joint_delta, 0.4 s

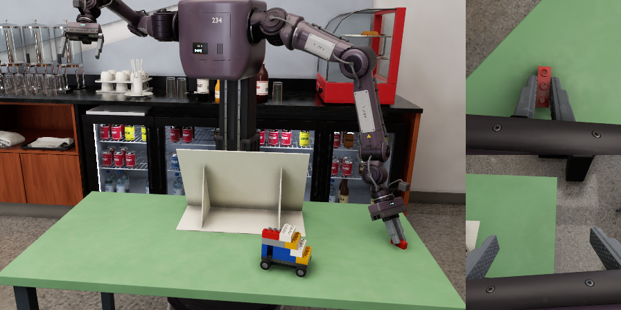R joints 90 128 -61 136 -66 28 -95, 345 -393 546, 60 28 -75, 46 -89 4, 110. L joints 28 72 -124 63 19 -21 -25, 193 691 22, 33 47 -82, 82 -57 0, 15. Torso joints 860. Base. Camera 1428 721 633, -86 -42 -29, -44 90 1

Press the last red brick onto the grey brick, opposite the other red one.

L517531502538497497477492 B500500500
